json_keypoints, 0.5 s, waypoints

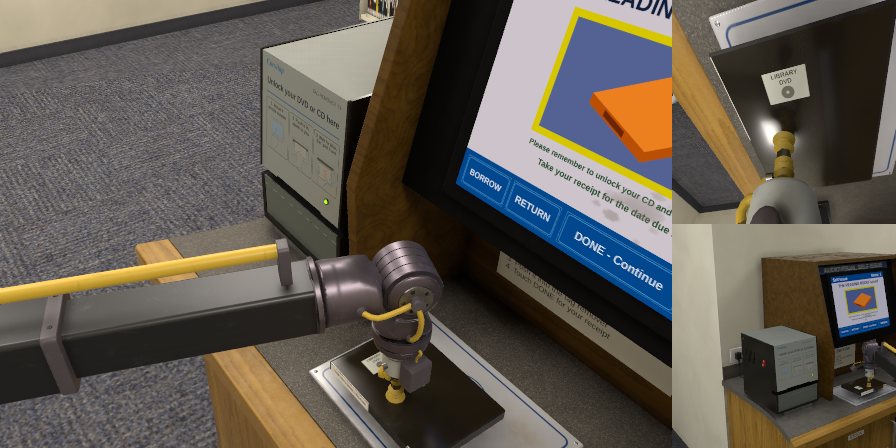R 396 -823 54, 0 0 -100, 70 -71 0, 0. Camera -151 -844 711, 80 14 -59, 18 -98 0
{"arm": {"points": [395.6, -823.9, 173.6, 388.6, -816.3, 53.6, 402.7, -830.5, 53.6]}}

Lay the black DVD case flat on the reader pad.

{"arm": {"points": [406.3, -859.1, 140.5, 399.4, -851.9, 20.5, 413.4, -866.2, 20.5]}}
